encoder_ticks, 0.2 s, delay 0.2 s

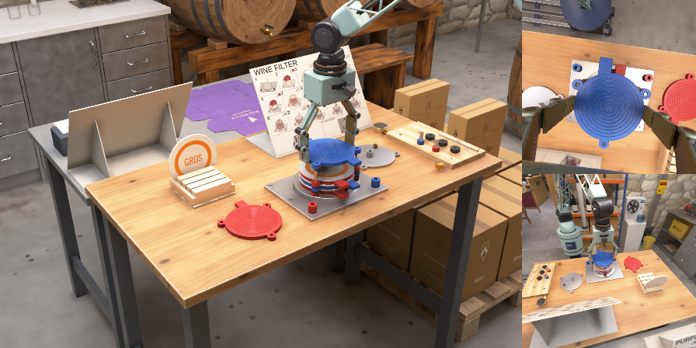R joints -24 33 97 0 50 25, 743 321 110, 0 0 -100, 1 100 0, 155. Torso joints 40. Camera -432 1356 899, 72 -49 -48, -57 -82 -2
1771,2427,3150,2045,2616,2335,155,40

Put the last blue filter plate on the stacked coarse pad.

1772,2448,3168,2045,2578,2335,140,40
